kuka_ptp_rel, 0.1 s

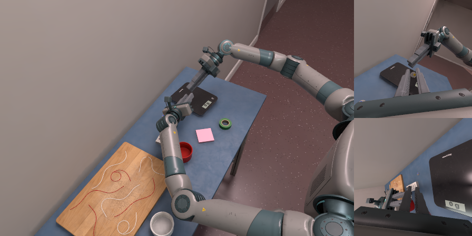R joints 68 49 -57 78 -68 63 47, 764 -248 143, 32 76 -56, -32 -47 -82, 12. L joints 67 11 -64 69 -67 41 -24, 744 -194 138, 13 -96 -26, -84 -25 48, 19. Torso joints 667. Base. Camera 308 614 1049, 35 -55 -76, -86 -51 -2

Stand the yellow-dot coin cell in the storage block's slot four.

R: PTP_REL {A1 -0.23, A2 -0.14, A3 0.01, A4 0.26, A5 0.24, A6 -0.24, A7 0.27}
L: PTP_REL {A1 0.12, A2 -0.25, A3 0.03, A4 -0.36, A5 0.06, A6 0.06, A7 -0.10}
L: GRIP(15.3)
